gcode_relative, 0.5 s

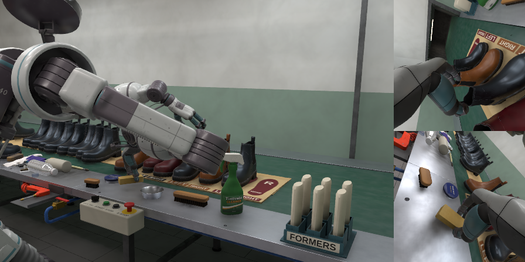R 489 2 803, 19 -7 -98, 36 93 0, 33, tips 21 30 153, 30 83 154, 6 83 154. L 810 -40 987, 63 12 -76, -20 98 -1, 75, tips 21 -11 153, 30 -106 155, 6 -106 155. Base. Camera -403 -1236 1253, 71 68 -16, 69 -72 1

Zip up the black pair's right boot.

T1 G91 G1 X-0.3 Y-0.8 Z-0.6 A0.0 B0.0 C0.0 S17.6
T2 G91 G1 X0.0 Y0.0 Z0.0 A0.0 B0.0 C0.0 S75.2
